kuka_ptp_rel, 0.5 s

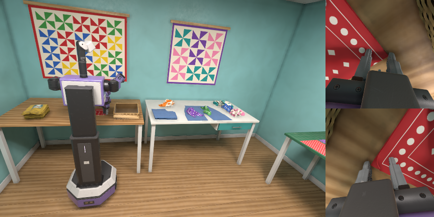R joints 97 14 39 78 103 51 -9, 520 -116 19, -3 4 -100, -70 71 5, 39. L joints 86 -13 56 79 74 67 -151, 371 -120 20, 1 1 -100, -71 -70 -1, 34. Torso joints 833. Base. Camera -1437 -383 881, 89 -22 -39, -20 -98 9

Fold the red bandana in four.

R: PTP_REL {A1 -1.20, A2 -0.36, A3 0.04, A4 -1.22, A5 -0.04, A6 -0.30, A7 -0.24}
L: PTP_REL {A1 -0.84, A2 -0.30, A3 -0.39, A4 -1.07, A5 -0.04, A6 -0.36, A7 -0.36}
